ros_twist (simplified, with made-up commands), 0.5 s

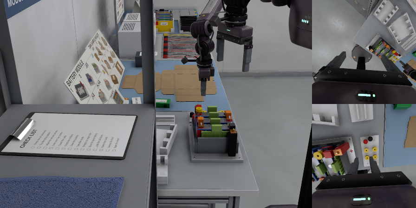R 320 -392 156, -1 0 -100, -57 -82 1, 32. L 511 -5 439, 0 0 -100, 0 -100 0, 110. Base. Camera 1296 849 829, -46 -78 -42, -86 51 -2

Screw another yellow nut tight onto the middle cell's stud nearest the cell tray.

right_twist: {linear: {x: -0.073, y: -0.077, z: -0.129}, angular: {x: 0.01, y: -0.01, z: 1.37}}
right_gripper: {position: 0.032}
left_twist: {linear: {x: 0.000, y: 0.000, z: 0.000}, angular: {x: 0.00, y: 0.00, z: 0.00}}
left_gripper: {position: 0.110}
cmd_vel: {linear: {x: 0.000, y: 0.000}, angular: {z: 0.000}}
